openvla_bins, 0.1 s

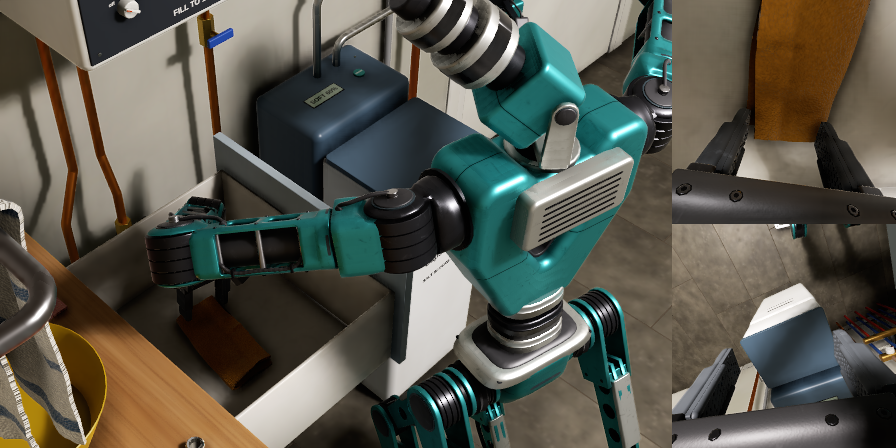R 258 -277 1723, 0 71 71, -84 38 -38, 94. L -238 143 1791, -9 75 66, -78 36 -51, 65. Camera 2041, 0 -71 -71

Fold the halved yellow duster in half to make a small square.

128 128 128 128 128 128 255 130 126 123 131 121 117 170
